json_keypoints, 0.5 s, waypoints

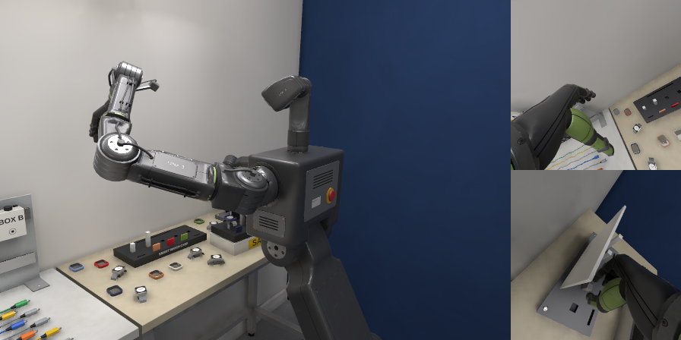R 582 -403 74, 0 16 -99, -1 -99 -16, 13, tips 15 27 124, 16 66 125, 7 44 74, -10 41 66, -21 39 60. L 498 289 462, 0 0 -100, -100 0 0, 96, tips 15 12 123, 21 -106 124, 4 -106 125, -13 -107 122, -28 -104 102. Base. Camera -532 947 657, 58 -78 -23, -80 -60 3
{"right": {"points": [582.2, -422.3, 192.3, 582.2, -386.6, 76.5, 582.0, -419.6, 71.1], "thumb": [15.1, 26.6, 123.9], "index": [15.6, 66.2, 125.1], "middle": [6.6, 43.9, 74.2], "ring": [-9.9, 40.7, 65.7], "little": [-21.4, 38.7, 59.9]}, "left": {"points": [498.5, 289.6, 582.0, 440.1, 289.3, 462.2, 556.1, 289.3, 461.9], "thumb": [15.1, 12.0, 123.1], "index": [21.1, -105.6, 124.2], "middle": [4.0, -106.2, 125.3], "ring": [-12.5, -106.9, 121.5], "little": [-28.1, -104.4, 102.2]}, "base": [0.0, 0.0, 0.000]}

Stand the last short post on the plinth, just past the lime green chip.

{"right": {"points": [582.0, -422.6, 167.7, 581.9, -387.0, 52.0, 581.8, -419.9, 46.6], "thumb": [15.3, 26.2, 124.0], "index": [15.1, 66.4, 125.1], "middle": [6.6, 43.9, 74.4], "ring": [-9.9, 40.7, 65.8], "little": [-21.2, 38.6, 59.9]}, "left": {"points": [498.5, 289.7, 582.0, 440.1, 289.3, 462.2, 556.1, 289.3, 461.9]}, "base": [0.0, -0.1, 0.000]}
